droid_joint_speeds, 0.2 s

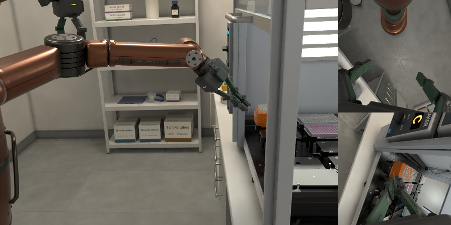R joints 113 -14 122 69 85 40 -119, 897 -236 158, 61 -34 -72, 77 3 64, 5. L joints 121 65 -86 90 -59 100 -129, 504 153 349, 0 0 -100, 0 100 0, 138. Torso joints 362. Camera 22 -922 498, 60 74 -31, 76 -64 -5

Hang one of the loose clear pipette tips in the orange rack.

[-0.12, 0.31, -0.19, -0.74, -0.33, 0.12, -1.44, 0.95, 0.00, 0.00, 0.00, 0.00, 0.00, 0.00, 0.00, 0.00, 0.000]
